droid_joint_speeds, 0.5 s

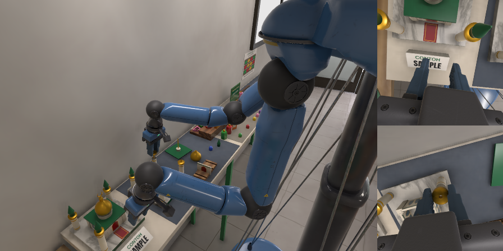R joints -33 39 60 -6 -92 36, 600 100 119, 17 -1 -99, -6 -100 0, 27. L joints 37 -3 122 13 -102 -36, 407 401 123, 34 -2 -94, -6 -100 0, 37. Torso joints 766. Base. Camera -12 735 754, 48 -72 -50, -84 -55 -1

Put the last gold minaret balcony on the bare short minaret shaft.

[0.00, 0.00, -0.06, 0.00, 0.06, 0.00, 1.00, 0.00, 0.00, 0.00, 0.00, 0.00, 0.00, 0.61, 0.000, 0.000, 0.000, 0.000]
